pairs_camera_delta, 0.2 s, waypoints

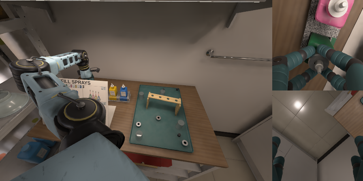R 506 156 201, 0 73 68, -58 -56 60, 112, tips 19 -66 131, 19 66 131, -19 66 131, -19 -66 131. L -331 -43 758, 0 73 68, 19 67 -72, 2, tips 22 6 129, 19 -11 131, -19 -6 128, -19 11 130. Base. Head 55 43. Camera 606, 0 -73 -68

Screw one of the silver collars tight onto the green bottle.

R: index index_x=+0 index_y=+0 index_z=+0 middle middle_x=+0 middle_y=+0 middle_z=+0 ring ring_x=+0 ring_y=+0 ring_z=+0 | L: position x=+0 y=+0 z=+0 rotation rx=+0.0 ry=+0.2 rz=+0.2 grip=+23 thumb thumb_x=-2 thumb_y=+15 thumb_z=+3 index index_x=+0 index_y=-10 index_z=+0 middle middle_x=+0 middle_y=-15 middle_z=+3 ring ring_x=+0 ring_y=+10 ring_z=+1 | base forward=+0 left=+0 turn_left=+0.0
